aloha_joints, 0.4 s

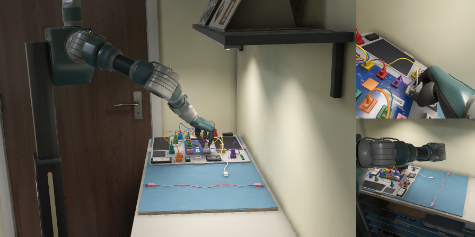R joints 62 49 -98 104 19 -61 104, 541 -167 63, 9 10 -99, 94 -33 5, 2, tips 16 35 124, 16 59 125, 7 45 63, -10 43 56, -22 42 50. Torso joints 855. Camera -221 -1780 593, 36 91 -23, 93 -37 -3
[1.086, 0.863, -1.718, 1.817, 0.329, -1.069, 1.808, 0.02, 0.016, 0.035, 0.124, 0.016, 0.059, 0.125, 0.007, 0.045, 0.063, -0.010, 0.043, 0.056, -0.022, 0.042, 0.050, 0.855]

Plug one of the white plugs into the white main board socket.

[1.077, 0.856, -1.743, 1.810, 0.283, -1.070, 1.842, 0.00, 0.019, 0.067, 0.109, 0.022, 0.026, 0.107, 0.007, 0.045, 0.063, -0.011, 0.043, 0.056, -0.022, 0.042, 0.051, 0.855]
